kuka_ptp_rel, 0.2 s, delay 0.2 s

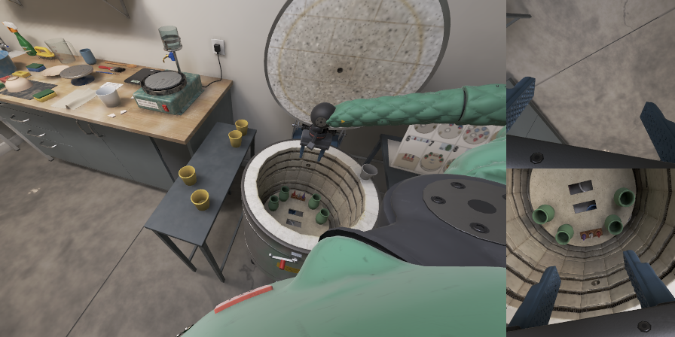R joints 71 90 -96 123 -105 69 -99, 503 -544 650, 0 0 -100, 72 70 0, 66. L joints 149 87 -130 102 97 -108 15, 593 692 1052, 0 0 -100, 0 100 0, 110. Torso joints 802. Base. Head -30 50. Camera 124 -38 1267, 55 -32 -77, -50 -87 0

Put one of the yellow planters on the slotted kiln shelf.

R: PTP_REL {A1 3.43, A2 -4.97, A3 -2.00, A4 -3.15, A5 0.62, A6 1.03, A7 -1.23}
L: PTP_REL {A1 0.01, A2 0.10, A3 0.00, A4 0.08, A5 -0.06, A6 -0.01, A7 0.01}
